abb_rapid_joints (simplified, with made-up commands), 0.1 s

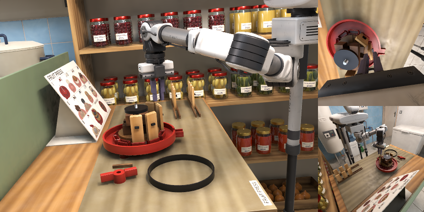R joints -60 106 74 113 69 98 15, 666 5 167, 0 0 -100, -95 -32 0, 14. Torso joints 621. Base. Camera 669 1052 432, 0 -96 -27, -100 2 -8
MoveAbsJ [-60.1,106.1,74.4,112.6,69.1,97.6,15.3], v10, fine, tool0;
g_MoveTo 13.9;
Set_torso [620.5];
Set_base [0.0,0.0,0.0];

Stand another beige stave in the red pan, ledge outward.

MoveAbsJ [-55.2,108.5,72.8,112.4,66.2,98.0,11.8], v300, fine, tool0;
g_MoveTo 27.9;
Set_base [0.0,-0.1,0.0];
